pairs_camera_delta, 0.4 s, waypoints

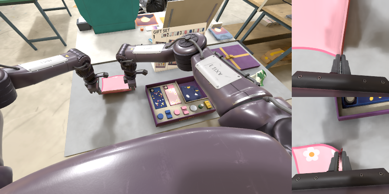R -90 -64 756, 0 50 87, 19 85 -49, 8. L -310 -33 737, 0 50 87, 19 85 -49, 3. Base. Head -14 60. Camera 692, 0 -49 -87

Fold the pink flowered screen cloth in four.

R: position x=+8 y=+11 z=-46 rotation rx=+0.0 ry=-0.2 rz=-0.5 grip=-8 | L: position x=+8 y=+15 z=-46 rotation rx=+0.1 ry=-0.3 rz=-0.8 grip=-3 | base forward=+0 left=+0 turn_left=+0.0
